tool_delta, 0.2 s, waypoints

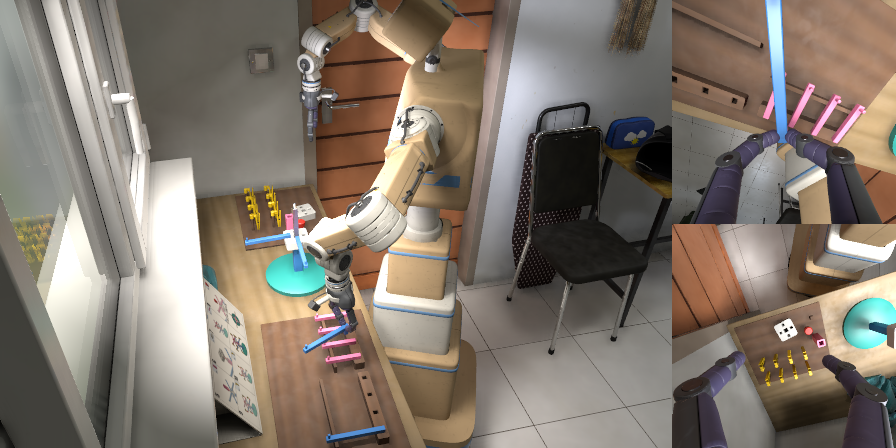R -83 828 1767, 0 100 0, -9 0 -100, 90, tips 0 -53 146, 0 53 147. L 16 1039 1059, 11 99 9, -60 0 80, 5, tips 0 9 145, 0 -12 146. Base. Camera 1177, 0 57 82, 100 1 0

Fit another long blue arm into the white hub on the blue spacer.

R500500500500500500501t500500500i500500500 L487557481496501466495t500471481i500543468 B500500500
